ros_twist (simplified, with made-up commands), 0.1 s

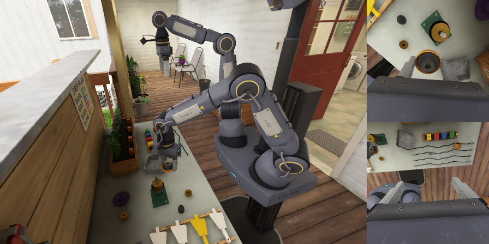R 391 -335 484, 0 0 -100, 0 -100 0, 110. L 475 -11 150, 1 0 -100, 73 -68 0, 56. Base. Camera 568 536 690, -26 -83 -50, -95 31 -3

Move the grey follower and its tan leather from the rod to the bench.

right_twist: {linear: {x: 0.000, y: 0.000, z: 0.000}, angular: {x: 0.00, y: 0.00, z: 0.00}}
right_gripper: {position: 0.110}
left_twist: {linear: {x: -0.083, y: -0.030, z: -0.090}, angular: {x: -0.01, y: 0.04, z: -0.72}}
left_gripper: {position: 0.050}
cmd_vel: {linear: {x: 0.000, y: 0.000}, angular: {z: 0.00}}
